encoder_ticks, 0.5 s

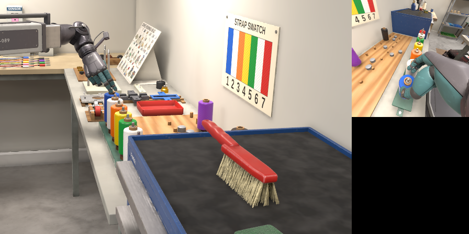R joints -34 89 48 -45 -92 138, 591 181 165, 49 -1 -87, -7 -100 -2, 51, tips 16 12 122, 23 77 123, 6 77 123, -7 28 64, -17 31 56. Torso joints 607. Base. Camera 332 -1589 589, 26 92 -28, 96 -26 4
1662,3055,48,1538,1005,3618,51,16,12,122,23,77,123,6,77,123,-7,28,64,-17,31,56,607,0,0,2048

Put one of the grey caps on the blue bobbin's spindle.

1742,3099,78,1552,1070,3368,47,15,16,122,23,78,123,6,79,123,-9,31,77,-18,32,70,607,0,0,2048
